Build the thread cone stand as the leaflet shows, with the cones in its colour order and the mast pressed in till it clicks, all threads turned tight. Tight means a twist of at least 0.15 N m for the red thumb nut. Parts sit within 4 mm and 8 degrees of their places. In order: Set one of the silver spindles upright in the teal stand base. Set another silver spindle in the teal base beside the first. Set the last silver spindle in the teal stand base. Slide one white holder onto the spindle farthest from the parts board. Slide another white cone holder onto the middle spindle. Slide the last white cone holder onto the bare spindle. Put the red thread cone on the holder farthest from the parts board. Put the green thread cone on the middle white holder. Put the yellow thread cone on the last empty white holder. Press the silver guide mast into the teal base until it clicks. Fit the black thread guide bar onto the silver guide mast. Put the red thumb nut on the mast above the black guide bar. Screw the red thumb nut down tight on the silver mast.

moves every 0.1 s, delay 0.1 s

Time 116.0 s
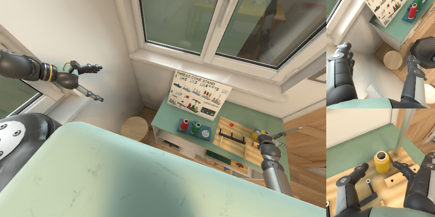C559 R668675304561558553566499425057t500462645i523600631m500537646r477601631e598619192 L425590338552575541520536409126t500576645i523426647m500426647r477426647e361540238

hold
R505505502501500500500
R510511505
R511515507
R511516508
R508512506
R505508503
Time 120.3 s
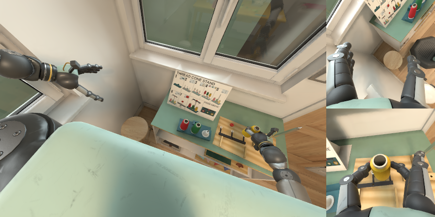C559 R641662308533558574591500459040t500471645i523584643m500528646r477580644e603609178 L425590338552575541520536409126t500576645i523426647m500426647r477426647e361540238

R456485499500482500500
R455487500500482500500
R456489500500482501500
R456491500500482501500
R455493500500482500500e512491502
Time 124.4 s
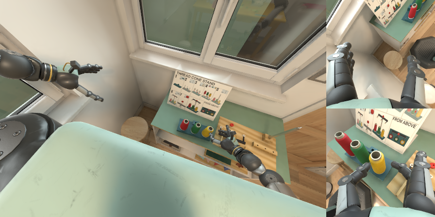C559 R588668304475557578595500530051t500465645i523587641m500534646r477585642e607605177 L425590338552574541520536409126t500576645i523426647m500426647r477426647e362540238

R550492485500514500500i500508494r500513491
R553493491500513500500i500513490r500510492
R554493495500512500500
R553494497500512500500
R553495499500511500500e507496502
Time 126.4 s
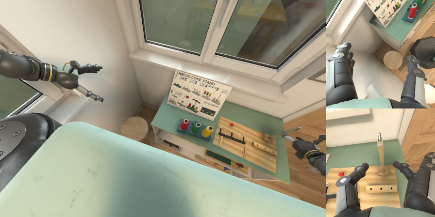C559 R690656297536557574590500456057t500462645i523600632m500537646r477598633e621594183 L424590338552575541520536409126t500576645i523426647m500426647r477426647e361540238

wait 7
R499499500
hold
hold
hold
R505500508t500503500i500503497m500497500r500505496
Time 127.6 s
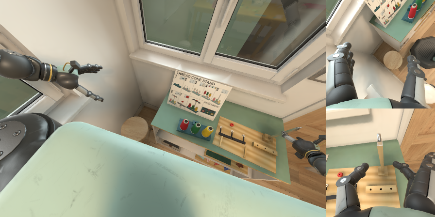C559 R690656297537557573589500455057t500462645i523600632m500537646r477598633e621594184 L425590338552575541520536409126t500576645i523426647m500426647r477426647e361540238

R509501516t500507500m500493500
R509500517t500510500m500490500
R506500512t500512500i500503497m500489500
R503499506t500511500m500489500
Rt500508499i500502498m500489498r500500499
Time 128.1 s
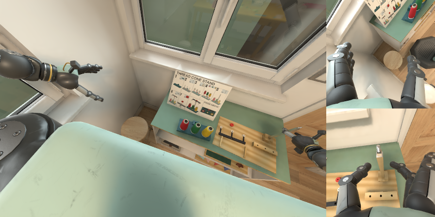C560 R693657303537557573589500455041t500470645i523599632m500528646r477601630e623596191 L424590338552575541520536409126t500576645i523426647m500426647r477426647e361540238

Rt500501500i500503497m500500501r500501499
Rt500502500m500500501
Rt500502500m500498500
R500499500501501500500t500501500m500499500r500503497
Rt500503500m500496500
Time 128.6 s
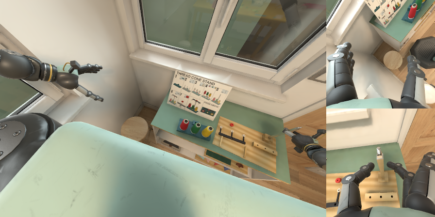C559 R694657304537557573589500455028t500476645i523599633m500522647r477600632e624596191 L425590338552575541520536409126t500576645i523426647m500426647r477426647e361540238

R499499499500500500500t500504500m500496500
hold
Rt500504500m500495500
Rt500504500m500496500
Rt500504500m500496500
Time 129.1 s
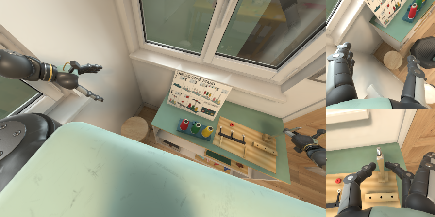C559 R694657304537557573589500455018t500481645i523599633m500517646r477599632e623596191 L424590338552575541520536409126t500576645i523426647m500426647r477426647e361540238

Rt500504500m500495500
Rt500504500
Rt500504500m500496500
Rt500504499m500493497r500503497
Rt500511495i500501499m500481490r500500499
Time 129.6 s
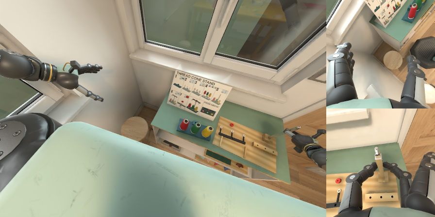C559 R694657304537557573589500455010t500485645i523599633m500512647r477599632e623596191 L424590338552575541520536409126t500576645i523426647m500426647r477426647e361540238

Rt500518490i500498502m500470482r500497502
Rt500520490i500495504m500470482r500495504
R500499499t500520490i500494504m500470483r500495503
Ri500494504r500497502
Ri500495503r500498501
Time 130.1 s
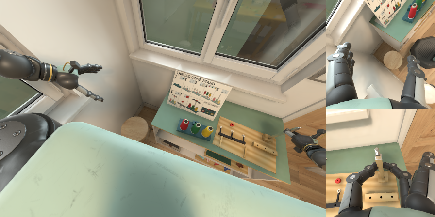C559 R694657304537557573589500455006t500487644i523594637m500510646r477591638e623596191 L424590338552575541520536409126t500576645i523426647m500426647r477426647e361540238

Ri500493504
hold
R499497499i500493504r500503498
R499489500i500494503
R498479500e505489494
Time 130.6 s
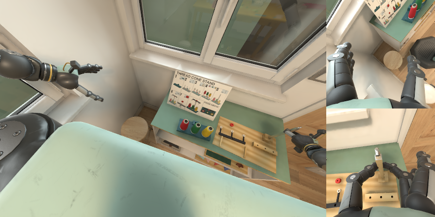C559 R694657304537557573589500455006t500487644i523585642m500510646r477585643e623596191 L424590338552575541520536409126t500576645i523426647m500426647r477426647e361540238

R492471501500499500500i500496502
R482469502i500496502
R467477506500498500500
R454486510e492503487
R447491511500498500500e491506489
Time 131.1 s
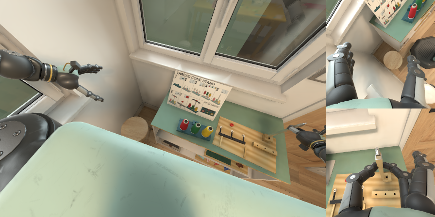C559 R683644306536557574590500457006t500487644i523578645m500510646r477585642e623593185 L424590338552575541520536409126t500576645i523426647m500426647r477426647e361540238

R446492511e490507491
R448494511501498500500e490508494
R448496511501498500500e490510497
R447497511500498500500e490512499
R446497511500498500500e490514502
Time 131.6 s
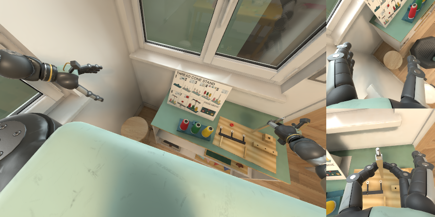C559 R654641313534557575591500459006t500487644i523578645m500510646r477586642e618598182 L425590338552575541520536409126t500576645i523426647m500426647r477426647e361540238

R446498511500498500500e488516504
R447499511501498500500e487517506
R448499511501497500500e485519508
R448500511e482521509
R447500511501498500500e479523512
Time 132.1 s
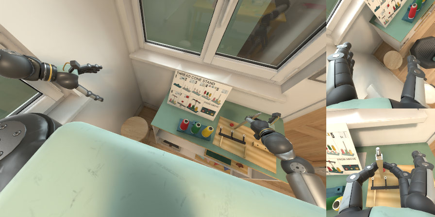C559 R627640318531557576593500462006t500487644i523578645m500510646r477586642e612605184 L425590338552575541520536409126t500576645i523426647m500426647r477426647e361540238

R447501511e477524513
R447502511500498500500e474525516
R448502511500498500500e471525519
R448504511501498500500e468525523
R448505511e465525526
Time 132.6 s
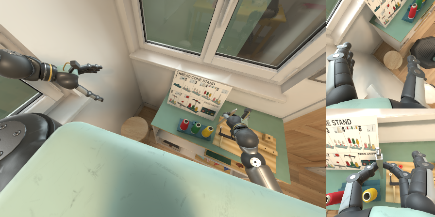C559 R598641325528557577594500465006t500487644i523578645m500510646r477586642e599619192 L425590338552575541520536409126t500576645i523426647m500426647r477426647e362540238

R451505510500499500500e462522527
R453505509500498500500e461519525
R460505508e465514520
R468504506e471510516
R479502504
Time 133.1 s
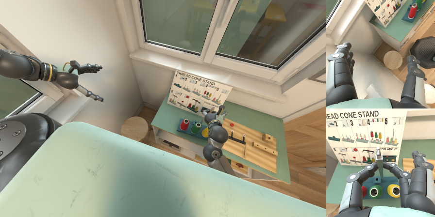C560 R571644331526556579595500469006t500487644i523578645m500510646r477586642e579630205 L425590338552575541520536409126t500576645i523426647m500426647r477426647e362540238

R487502502
R494501500
R499500499500499500500
hold
R501499498
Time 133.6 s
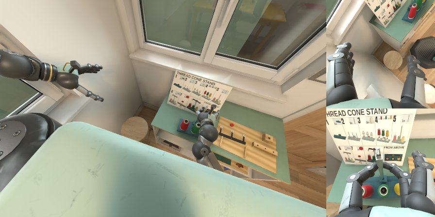C560 R564645332526556579595500469006t500487644i523578645m500510646r477586642e573631208 L425590338552575541520536409126t500576645i523426647m500426647r477426647e362540238

hold
hold
hold
hold
hold
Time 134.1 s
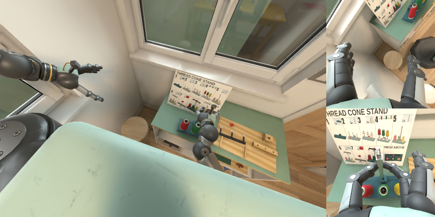C560 R564645332525556579595500469006t500487644i523578645m500510646r477586642e573631208 L425590338552574541520536409126t500576645i523426647m500426647r477426647e362540238

R502500498
hold
hold
R501499499
hold
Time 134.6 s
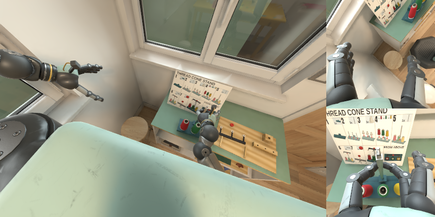C560 R565645332525556579595500469006t500487644i523578645m500510646r477586642e573631208 L425590338552575541520536409126t500576645i523426647m500426647r477426647e362540238

hold
R500501500500501500500
R500502500501501499500
R500502499
R500502499500500500500
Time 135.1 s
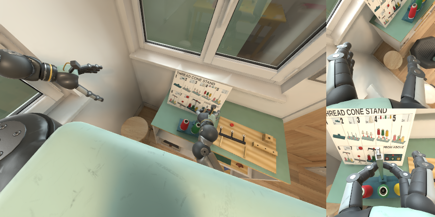C560 R565646332527556579595499468006t500487644i523578645m500510646r477586642e573631208 L425590338552575541520536409126t500576645i523426647m500426647r477426647e362540238

R500502499
R501502499
R501503499
R501503499
R500502498
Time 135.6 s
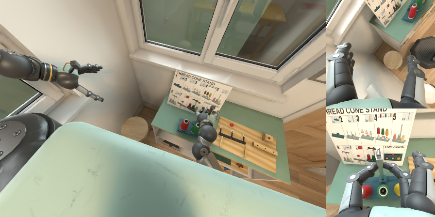C560 R565648333527556579595499468006t500487644i523578645m500510646r477586642e573631208 L425590338552575541520536409126t500576645i523426647m500426647r477426647e362540238

R500502498
R500504499
R501506499
R501499499
hold
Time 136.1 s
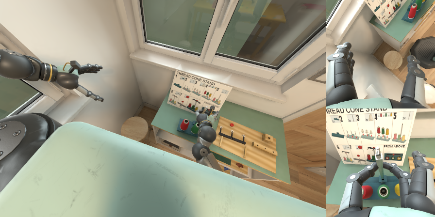C559 R565649333527555579595499468006t500487644i523578645m500510646r477586642e573631208 L425590338553574541520536409126t500576645i523426647m500426647r477426647e362540238

hold
hold
hold
hold
R501496498
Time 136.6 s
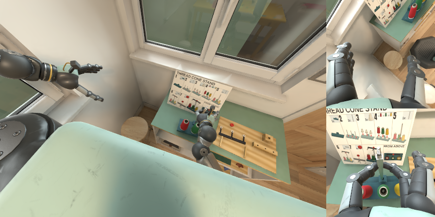C560 R564648333527556579595499468006t500487644i523578645m500510646r477587642e573631207 L425590338552575541520536409126t500576645i523426647m500426647r477426647e362540238

R501493499
R501492499
R501493499
R501495499
hold
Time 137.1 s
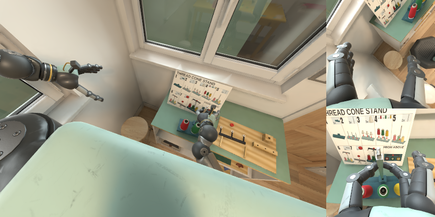C560 R565646332527556579595499469006t500487644i523578645m500510646r477587642e572632208 L425590338552575541520536409126t500576645i523426647m500426647r477426647e362540238

hold
hold
hold
R500500498
R500502498500500499500
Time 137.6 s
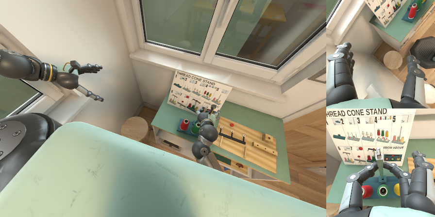C560 R565645333527556579595499468006t500487644i523578645m500510646r477587642e572632208 L425590338552575541520536409126t500576645i523426647m500426647r477426647e362540238

R500503498
R500502499
R500502499
R500502499
R501502499
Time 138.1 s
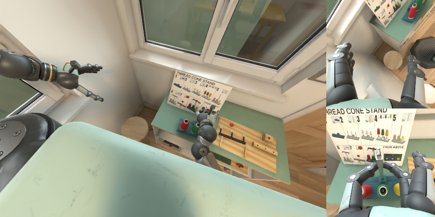C560 R564647332527555579595498468006t500487644i523578645m500510646r477587642e572632208 L425590338552574541520536409126t500576645i523426647m500426647r477426647e362540238

R501503499
R501503498
R501502498
R500503499
R500505499
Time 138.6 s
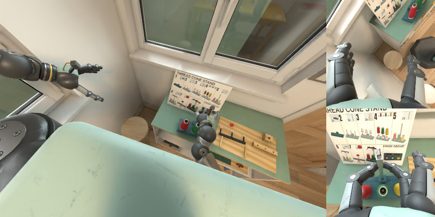C560 R564648332527555579595498468006t500487644i523578645m500510646r477587642e572631207 L425590338552574541520536409126t500576645i523426647m500426647r477426647e362540238

R501499499
hold
hold
hold
hold
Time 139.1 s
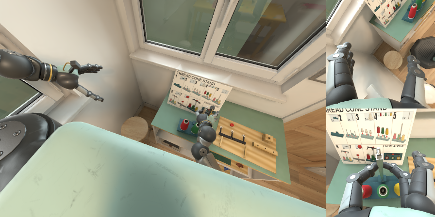C560 R564649332527556579595498468006t500487644i523578645m500510646r477587642e572632207 L425590338552575541520536409126t500576645i523426647m500426647r477426647e362540238

hold
hold
R500501498
R500504498
R500505498
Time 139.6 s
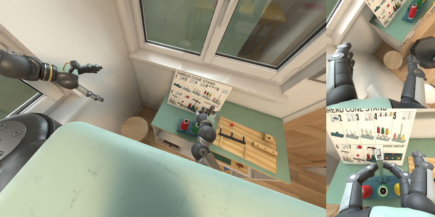C560 R564649332527556579595498468006t500487644i523578645m500510646r477587642e572632207 L425590338552574541520536409126t500576645i523426647m500426647r477426647e362540238

R500505499
R501505499
R501505499
R501505498
R500505498
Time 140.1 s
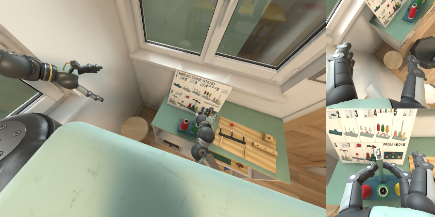C560 R564652332527556579595498468006t500487644i523578645m500510646r477587642e572631206 L425590338552574541520536409126t500576645i523426647m500426647r477426647e362540238

R500505499
R501504499
R501505499
R501505499
R501505498
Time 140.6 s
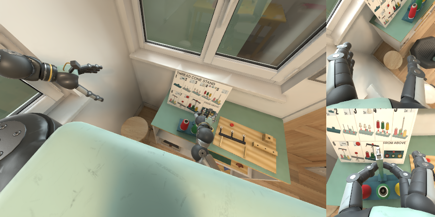C560 R564655332527555579595498468006t500487644i523578645m500510646r477587642e573631205 L425590338552574541520536409126t500576645i523426647m500426647r477426647e362540238

R501504498
R500502499
hold
hold
R501501499
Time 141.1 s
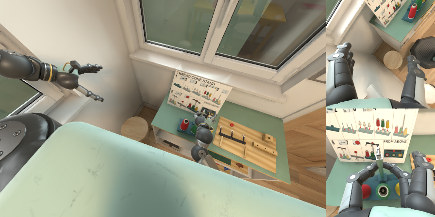C559 R564657332527555579595498468006t500487644i523578645m500510646r477587642e573631205 L425590338552574541520536409126t500576645i523426647m500426647r477426647e362540238

hold
R501503499
R501505499
R501507499
R501509498
R501511498
R501512499
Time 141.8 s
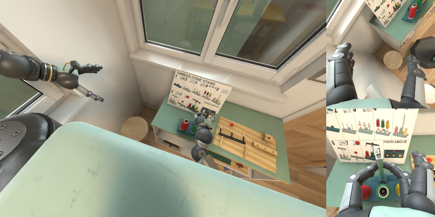C559 R564657333527554579595499468006t500487644i523578645m500510646r477587642e573631205 L425590338553574541520536409126t500576645i523426647m500426647r477426647e362540238

R501500500500500500500
R501500498499500500500
hold
hold
hold
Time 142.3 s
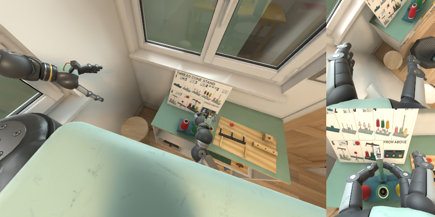C560 R564657332527554579595498468006t500487644i523578645m500510646r477587642e573631205 L425590338552575541520536409126t500576645i523426647m500426647r477426647e362540238

hold
R500501498499500501500
R500498497498500501500
R500495497
hold
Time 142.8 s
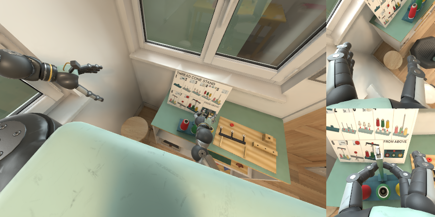C560 R564657332527556578595499468006t500487644i523578645m500510646r477587642e572631205 L425590338552575541520536409126t500576645i523426647m500426647r477426647e362540238

hold
hold
R500499498
hold
R500498498500500500500
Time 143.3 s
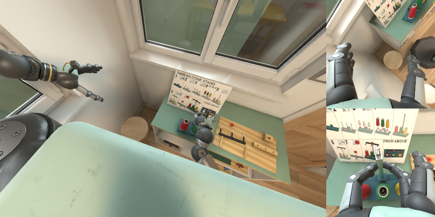C560 R564657332527556578595498468006t500487644i523578645m500510646r477587642e572631205 L425590338552575541520536409126t500576645i523426647m500426647r477426647e362540237

hold
R501499499
hold
hold
hold
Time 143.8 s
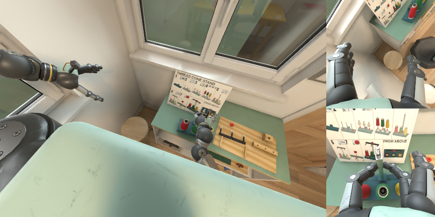C560 R564657333527556578595498468006t500487644i523578645m500510646r477587642e572631205 L425590338552574541520536409126t500576645i523426647m500426647r477426647e362540238

hold
R500499499t500525486m500462474e508499503
R500499499501500500500t500527485m500460472e524497510
R500499499t500527484m500460471e533494516
R499498499e534493519
Re532492520
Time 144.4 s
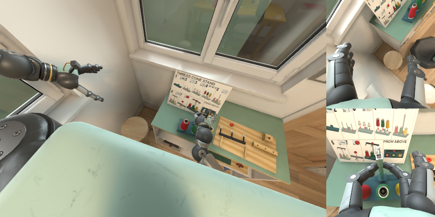C560 R564657332527556578595498468005t500488644i523578645m500510646r477587642e581630209 L425590338552575541520536409126t500576645i523426647m500426647r477426647e362540238

R499498499500499500500e530490521
R499498499e528489522
Rt500520489m500467480e524489521
R499496499500500501500t500507497m500488495r500501500
R499495498t500499500m500500501
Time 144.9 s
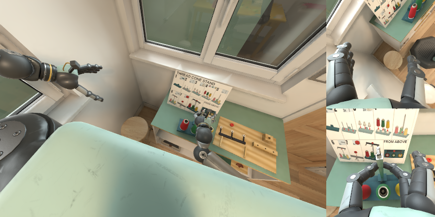C560 R564657332527556578595498468006t500487644i523578645m500511646r477587641e597624221 L424590338552575541520536409126t500576645i523426647m500426647r477426647e361540237

R499495498m500501500e501499502
R499495497t500499500e502499502
R497498490t500499500m500499499e500500497
R497501481499500500500t500497500m500500499
R501499473494500502500t500493500i500508496m500506498r500505497
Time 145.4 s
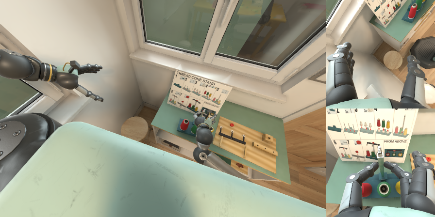C560 R563656329527556578595499468011t500486644i523578645m500514647r477587641e597624221 L425590338552574541520536409126t500576645i523426647m500426647r477426647e362540237

R508496468490499503500t500491501i500514492m500509500r500510493
R514495469487497504500i500516491m500508500r500510493
R518494473486494504500t500495501i500513491r500510492
R515496483490493502500i500512491r500505496e536474476
R510498491494494500500r500505496e523480476
